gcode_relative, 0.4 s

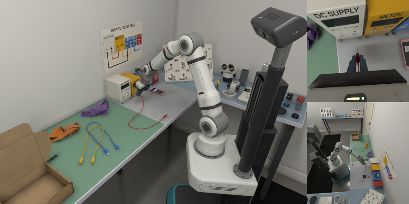R 491 -398 76, 36 -24 -90, -56 -83 0, 10. Base. Camera 299 905 800, 6 -86 -51, -100 -8 2

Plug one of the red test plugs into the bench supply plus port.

G91 G1 X13.6 Y-8.8 Z-8.8 A-0.3 B0.0 C2.0 S0.0
